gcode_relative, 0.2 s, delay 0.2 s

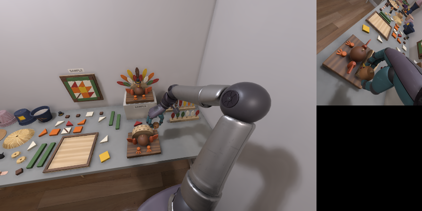R 469 -19 136, -1 -2 -100, 11 99 -2, 32, tips 15 22 124, 24 69 125, 7 69 126, -10 43 56, -22 42 51. Base. Head -20 40. Camera 22 124 681, 72 -26 -64, -34 -94 0

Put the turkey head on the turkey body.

G91 G1 X-4.6 Y14.8 Z2.9 A0.2 B0.4 C8.0 S17.0
